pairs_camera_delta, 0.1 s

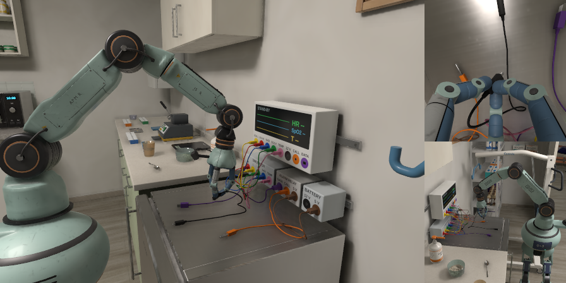R 16 165 871, -15 97 18, 34 -12 93, 5, tips 0 -14 146, 4 2 142, -11 8 146. Base. Camera 483, 0 -97 -24

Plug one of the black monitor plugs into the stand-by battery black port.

position x=+32 y=-1 z=-6 rotation rx=+1.5 ry=+17.0 rz=-4.0 grip=-5 thumb thumb_x=+0 thumb_y=+7 thumb_z=-4 index index_x=-2 index_y=-1 index_z=-1 middle middle_x=+7 middle_y=-9 middle_z=-5
